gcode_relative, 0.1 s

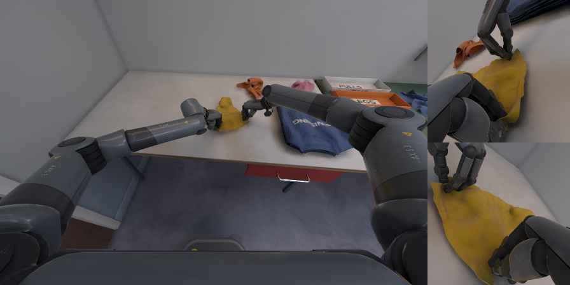R 721 -176 816, 6 8 -99, 61 79 10, 0, tips 16 48 123, 24 53 126, 6 50 125, -13 48 121. L 648 -7 817, 7 -6 -100, -77 64 -9, 0, tips 18 -44 120, 25 -59 125, 6 -57 124, -13 -53 121. Base. Head 0 52. Camera 125 0 1358, 62 0 -78, 0 -100 0

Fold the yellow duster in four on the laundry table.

T1 G91 G1 X0.0 Y0.1 Z3.5 A-0.2 B0.2 C0.5 S0.0
